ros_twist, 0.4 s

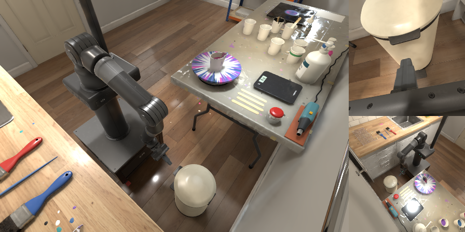R 498 36 355, 80 0 -60, 0 -100 -1, 0. Camera 827 -291 1457, -40 46 -80, 77 64 -1

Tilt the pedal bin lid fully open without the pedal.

twist: {linear: {x: 0.009, y: 0.002, z: -0.058}, angular: {x: 0.01, y: -0.03, z: 0.01}}
gripper: {position: 0.001}
